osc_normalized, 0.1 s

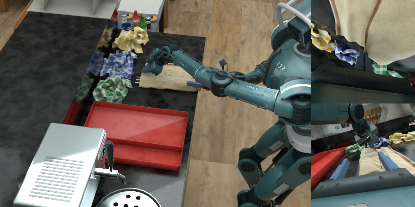R 467 -97 70, 100 0 1, 0 -100 1, 88. L 680 -150 41, 58 -28 -76, 1 94 -34, 2. Base. Camera 396 1517 1359, 10 -73 -67, -99 -15 1

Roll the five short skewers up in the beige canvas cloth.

[-0.001, 0.016, 0.000, 0.000, 0.000, 0.000, -0.60, 0.000, 0.000, 0.000, 0.000, 0.000, 0.000, 0.93, 0.000, 0.000, 0.000]
